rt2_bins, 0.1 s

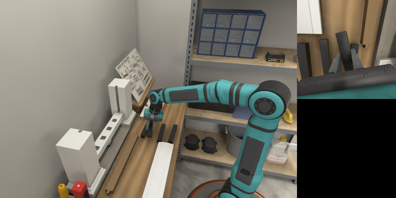R 565 227 824, 4 23 -97, 48 85 22, 26. Base. Camera -238 686 1637, 73 -41 -54, -50 -87 -1

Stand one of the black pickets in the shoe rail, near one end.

0 125 138 132 130 116 137 255 128 128 128
